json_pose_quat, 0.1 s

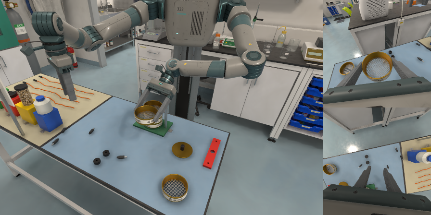R 729 -431 330, 0 0 -100, -62 -78 0, 48. L 650 -147 213, 71 -38 -59, -48 -88 0, 104. Base. Camera 1293 21 712, -81 -12 -57, -16 99 2
{"right": {"position": [0.729, -0.431, 0.330], "rotation": [0.000, -0.944, 0.329, 0.001], "gripper": 0.048}, "left": {"position": [0.650, -0.147, 0.213], "rotation": [0.110, 0.864, -0.222, 0.438], "gripper": 0.104}, "base": [0.000, 0.000, 0.000]}

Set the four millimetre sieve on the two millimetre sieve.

{"left": {"position": [0.591, -0.161, 0.253], "rotation": [0.109, 0.864, -0.217, 0.442], "gripper": 0.094}}
